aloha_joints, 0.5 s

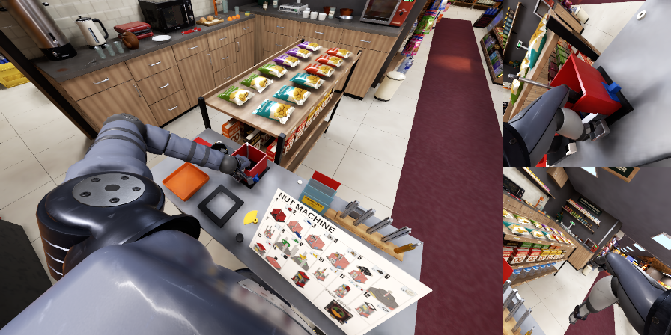R joints -2 54 41 126 85 -67 -8, 459 -370 476, 52 24 -82, 74 35 57, 96, tips 15 -12 123, 21 106 124, 4 106 125, -13 107 122, -28 104 102. L joints 57 65 -101 103 12 -47 75, 480 373 62, 1 23 -97, -100 3 0, 16, tips 15 -30 124, 22 -61 124, 6 -61 125, -10 -43 56, -22 -42 51. Torso joints 792. Base. Head 36 52. Camera 111 44 736, 50 36 -79, 58 -81 0
[0.989, 1.141, -1.768, 1.802, 0.214, -0.827, 1.317, 0.17, 0.015, -0.030, 0.124, 0.022, -0.061, 0.124, 0.006, -0.061, 0.125, -0.010, -0.043, 0.056, -0.022, -0.042, 0.051, -0.030, 0.939, 0.708, 2.193, 1.484, -1.177, -0.141, 1.00, 0.015, -0.012, 0.123, 0.021, 0.106, 0.124, 0.004, 0.106, 0.125, -0.013, 0.107, 0.122, -0.028, 0.104, 0.102, 0.792, 0.000, 0.000, 0.000, 0.624, 0.909]

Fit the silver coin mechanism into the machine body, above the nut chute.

[1.014, 1.167, -1.760, 1.844, 0.248, -0.847, 1.284, 0.25, 0.015, -0.028, 0.124, 0.023, -0.067, 0.126, 0.006, -0.066, 0.125, -0.010, -0.041, 0.063, -0.022, -0.040, 0.056, -0.031, 0.938, 0.710, 2.193, 1.485, -1.178, -0.142, 1.00, 0.015, -0.012, 0.123, 0.021, 0.106, 0.124, 0.004, 0.106, 0.125, -0.013, 0.107, 0.122, -0.028, 0.104, 0.102, 0.792, 0.000, 0.000, 0.000, 0.624, 0.909]
